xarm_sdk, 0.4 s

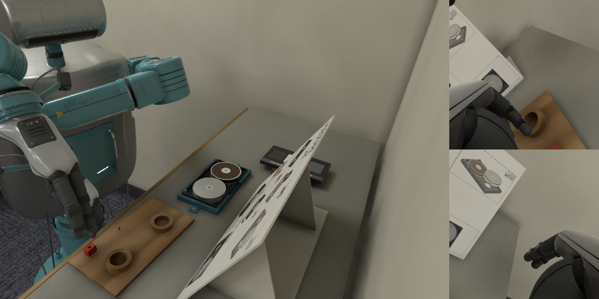R 542 -164 1083, 0 0 -100, 100 0 0, 96, tips 15 -12 123, 21 106 124, 4 106 125. L 444 -120 928, 0 0 -100, -95 -31 0, 12, tips 15 -27 125, 16 -66 126, 6 -44 74. Base. Camera 955 -267 1416, -59 61 -53, 70 71 5
right.set_servo_cartesian([542.5, -164.2, 1082.5, -180.0, 0.0, 90.0])
right.set_gripper_position(850)
right.move_thumb(15.0, -12.0, 123.1)
right.move_index(21.2, 105.6, 124.3)
right.move_middle(4.0, 106.3, 125.3)
left.set_servo_cartesian([443.5, -119.9, 928.3, -179.7, 0.0, -72.0])
left.set_gripper_position(109)
left.move_thumb(15.0, -27.4, 124.6)
left.move_index(15.7, -65.9, 125.6)
left.move_middle(6.0, -43.5, 74.0)
base.move(0.0, 0.0, 0.0)

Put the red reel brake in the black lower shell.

right.set_servo_cartesian([542.7, -164.4, 1082.4, -179.9, 0.0, 90.0])
left.set_servo_cartesian([443.9, -119.8, 903.2, -179.7, -0.1, -71.9])
left.set_gripper_position(113)
left.move_thumb(15.1, -27.1, 124.6)
left.move_index(15.5, -66.3, 125.7)
left.move_middle(5.9, -44.2, 74.6)
